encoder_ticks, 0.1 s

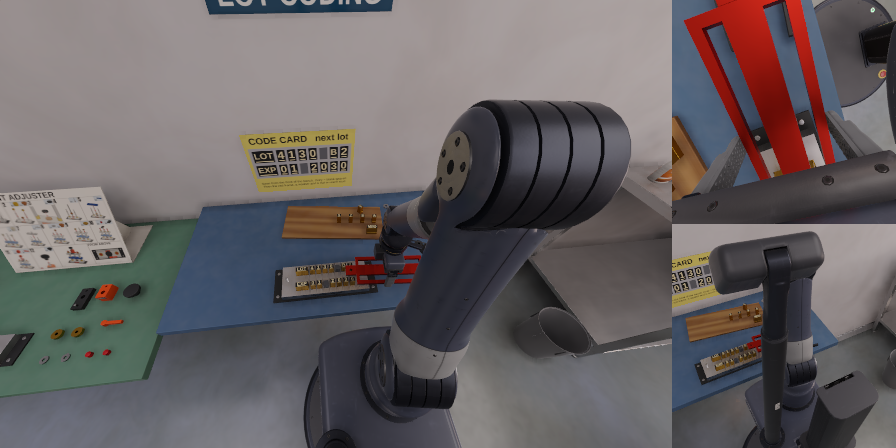R joints 9 19 122 0 38 87, 333 -43 94, -1 0 -100, -100 9 0, 92. Torso joints 542. Base. Head -6 50. Camera 17 145 713, 63 -7 -77, -11 -99 0
2148,2269,3440,2043,2486,3033,92,542,0,0,2048,1977,2621

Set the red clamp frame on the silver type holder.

2051,2270,3436,2052,2488,3112,82,542,0,0,2048,1977,2621
